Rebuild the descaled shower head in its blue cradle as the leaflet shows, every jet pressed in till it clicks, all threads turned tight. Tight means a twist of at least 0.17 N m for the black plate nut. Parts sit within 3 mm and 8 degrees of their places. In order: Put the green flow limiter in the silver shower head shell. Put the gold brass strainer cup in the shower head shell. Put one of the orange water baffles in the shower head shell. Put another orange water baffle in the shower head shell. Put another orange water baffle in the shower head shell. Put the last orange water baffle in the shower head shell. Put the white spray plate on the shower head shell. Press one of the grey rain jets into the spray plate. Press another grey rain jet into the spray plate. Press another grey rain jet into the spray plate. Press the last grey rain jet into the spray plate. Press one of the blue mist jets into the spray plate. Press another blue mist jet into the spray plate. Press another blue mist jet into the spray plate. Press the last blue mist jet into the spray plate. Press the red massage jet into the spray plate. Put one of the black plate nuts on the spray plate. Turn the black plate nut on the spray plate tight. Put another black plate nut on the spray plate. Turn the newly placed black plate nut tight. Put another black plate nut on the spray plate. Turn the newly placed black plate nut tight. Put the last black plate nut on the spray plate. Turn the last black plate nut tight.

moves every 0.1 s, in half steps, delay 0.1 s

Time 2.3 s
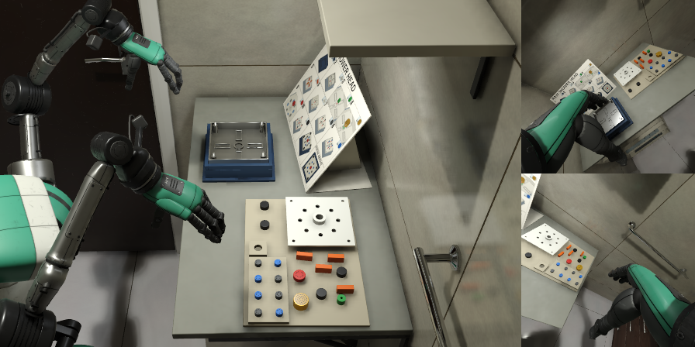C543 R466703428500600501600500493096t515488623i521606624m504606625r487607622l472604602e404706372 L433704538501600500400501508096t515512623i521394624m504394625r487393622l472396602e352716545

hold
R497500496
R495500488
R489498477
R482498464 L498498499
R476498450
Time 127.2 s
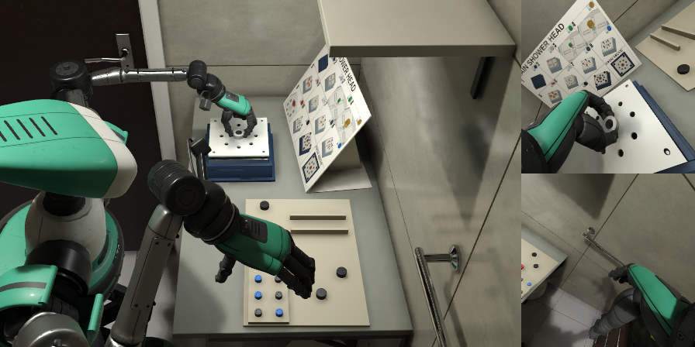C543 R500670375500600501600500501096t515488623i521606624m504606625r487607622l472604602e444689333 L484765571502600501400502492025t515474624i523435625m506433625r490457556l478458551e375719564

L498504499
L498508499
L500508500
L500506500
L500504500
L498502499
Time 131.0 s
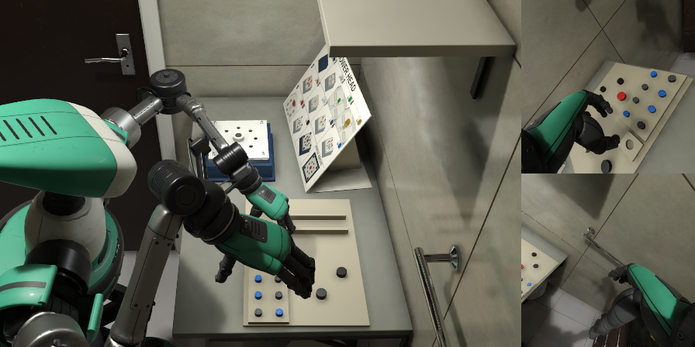C543 R500670375500600500600500501096t515488623i521606624m504606625r487607622l472604602e444688333 L507768472501600500409501542043t515482624i524425625m507425625r490460566l478460559e446724557

L515522429498510499500
L511526449498508499500
L507528467
L501524483498502499500l501501500
L500518494e503500497
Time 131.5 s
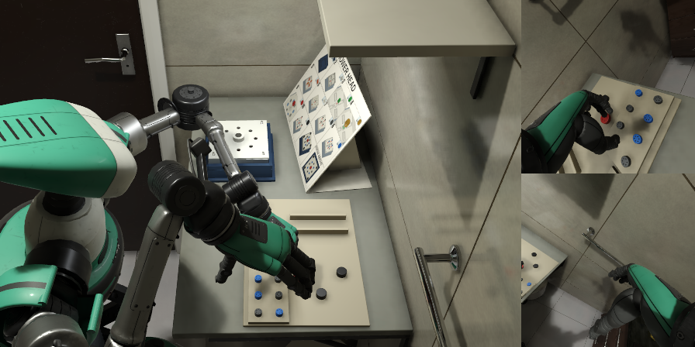C543 R500670375500600501600500501096t515488623i521606624m504606625r487607622l472604602e444688333 L510775457502600499413502548043t515482624i524425625m507425625r490460566l478460559e455728549

L500508500e500496500
L502502501
hold
hold
hold
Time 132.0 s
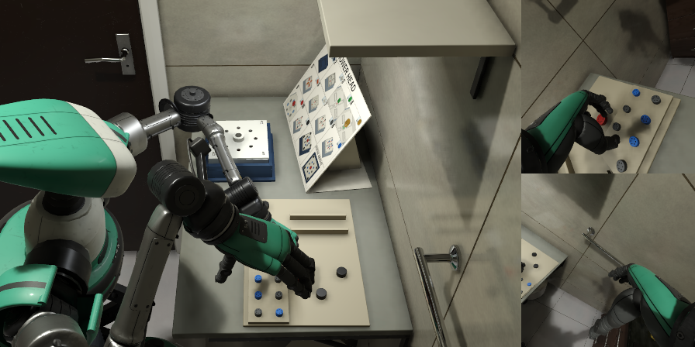C543 R500670375500600501600500501096t515488623i521606624m504606625r487607622l472604602e444688333 L511776457502600498413503549043t515482624i524425625m507425625r490460566l479461559e455728549

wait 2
L499506502502502501500t500495500i500505500m500505500
L497514503
L499520502t500495500i500505500m500505500
L499522502t500495500i500505500m500505500
L500520500t500496500
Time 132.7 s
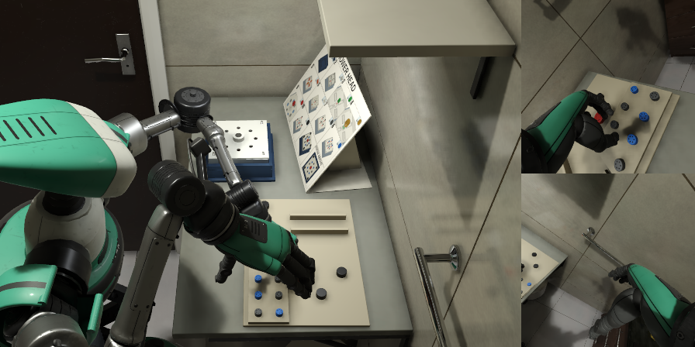C543 R500670375500600501600500501096t515488623i521606624m504606625r487607622l472604602e444688333 L510780457502600499413502549031t515477624i524431625m507431625r490460566l479461559e455730549

L500516500t500499500i500501500m500501500
L500508500t501494498i500503499m500503499r500500499
L500504500t500498500i500501500m500501500r500500499
Lt501493498i500504499m500503499l500499499
Lt501490498i499505499m500504499r500500497l500500497
